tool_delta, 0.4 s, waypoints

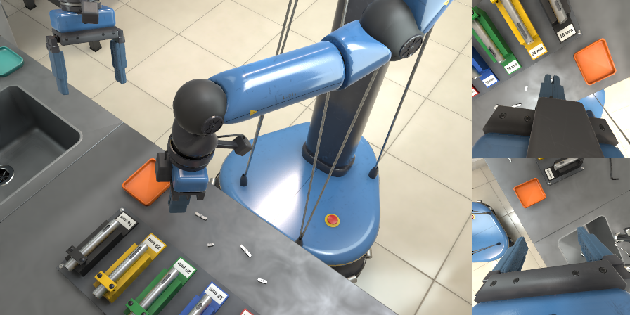R -248 578 575, 1 89 -45, -81 -26 -53, 94. L -92 674 382, -22 97 -12, -19 7 98, 4. Camera 738, 1 82 58, 100 -1 0

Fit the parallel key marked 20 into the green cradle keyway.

R500500500 L528424492515518450497
